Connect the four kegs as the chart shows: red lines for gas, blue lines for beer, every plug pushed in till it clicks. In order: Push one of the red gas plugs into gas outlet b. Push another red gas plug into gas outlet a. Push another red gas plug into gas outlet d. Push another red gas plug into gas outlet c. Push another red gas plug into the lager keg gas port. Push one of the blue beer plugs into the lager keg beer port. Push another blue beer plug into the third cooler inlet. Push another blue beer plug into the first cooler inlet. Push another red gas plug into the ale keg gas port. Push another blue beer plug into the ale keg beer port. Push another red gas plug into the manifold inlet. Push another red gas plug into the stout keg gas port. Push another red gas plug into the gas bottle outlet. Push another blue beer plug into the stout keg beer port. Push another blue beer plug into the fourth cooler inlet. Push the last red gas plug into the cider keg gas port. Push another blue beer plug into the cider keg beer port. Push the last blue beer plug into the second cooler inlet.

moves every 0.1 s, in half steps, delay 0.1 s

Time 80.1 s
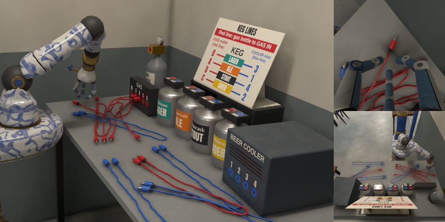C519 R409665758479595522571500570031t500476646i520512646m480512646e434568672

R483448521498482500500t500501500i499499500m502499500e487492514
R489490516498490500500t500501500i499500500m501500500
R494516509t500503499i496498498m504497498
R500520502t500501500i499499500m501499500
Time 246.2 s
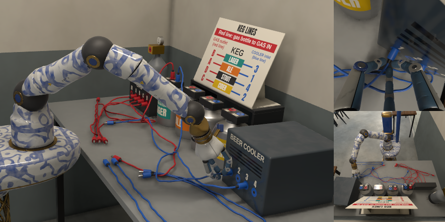C519 R556664570544587521542501409017t500482647i510510645m485509646e458567558

hold
R496494499i500499500
R488480498i497499500
R474460505500498500500i496499500
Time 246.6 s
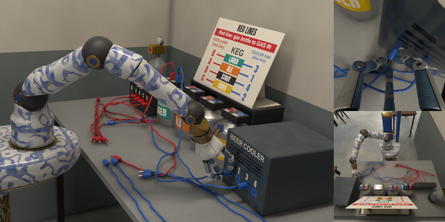C519 R556664571544587521542501409025t500481647i521510647m483510646e458567558

R454440523498496500500e454446505
R440440553498488502500e450440516
R436456585495478505500e461446531
R439474608494468507500
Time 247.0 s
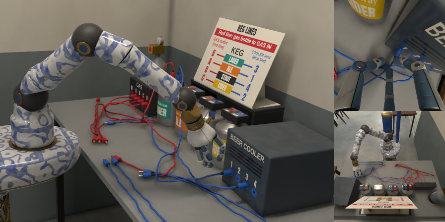C519 R547653576543587522546500411023t500481647i517509647m483510646e450557560

R442486617494462507500
R443492619494458507500
R445494621494454507500
R445494621494450507500
